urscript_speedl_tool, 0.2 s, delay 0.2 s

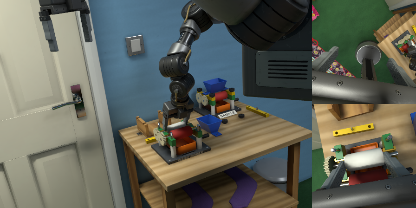R 20 505 1129, -18 90 40, 91 0 41, 83. L -229 93 791, 0 100 0, 53 0 85, 110. Base. Camera 611, -4 34 94, 99 12 0

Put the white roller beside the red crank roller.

speedl(in_tool([0.000, 0.000, 0.000, 0.00, 0.00, 0.00]), a=5) # right
rq_move(25) # right
speedl(in_tool([0.000, 0.000, 0.000, 0.00, 0.00, 0.00]), a=5) # left
rq_move(0) # left
set_base([0.000, 0.000, 0.00])
